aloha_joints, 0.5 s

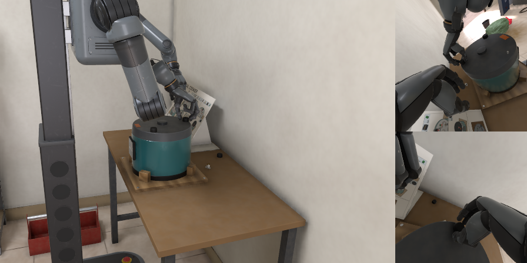R joints 17 8 -71 100 -19 -98 90, 400 73 238, 0 0 -100, 96 -29 0, 28, tips 17 25 124, 26 69 125, 6 69 124, -13 42 61. L joints 56 91 -88 123 117 -30 -63, 409 249 273, 0 0 -100, -17 99 0, 29, tips 17 -24 123, 26 -70 125, 6 -69 124, -13 -40 67. Torso joints 837. Base. Camera -116 -1300 682, 36 87 -33, 93 -37 5
[0.982, 1.594, -1.535, 2.147, 2.040, -0.532, -1.095, 0.30, 0.017, -0.024, 0.123, 0.026, -0.070, 0.125, 0.006, -0.069, 0.124, -0.013, -0.040, 0.067, 0.291, 0.138, -1.242, 1.741, -0.338, -1.707, 1.568, 0.29, 0.017, 0.025, 0.124, 0.026, 0.069, 0.125, 0.006, 0.069, 0.124, -0.013, 0.042, 0.061, 0.837, 0.000, 0.000, 0.000]

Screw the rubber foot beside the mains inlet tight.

[0.980, 1.593, -1.534, 2.145, 2.043, -0.533, -1.099, 0.30, 0.017, -0.024, 0.123, 0.026, -0.069, 0.125, 0.006, -0.069, 0.124, -0.013, -0.040, 0.067, 0.390, 0.432, -1.290, 1.954, -0.088, -1.293, 1.104, 0.30, 0.017, 0.025, 0.124, 0.025, 0.069, 0.125, 0.006, 0.069, 0.124, -0.013, 0.040, 0.066, 0.837, 0.000, 0.000, 0.000]
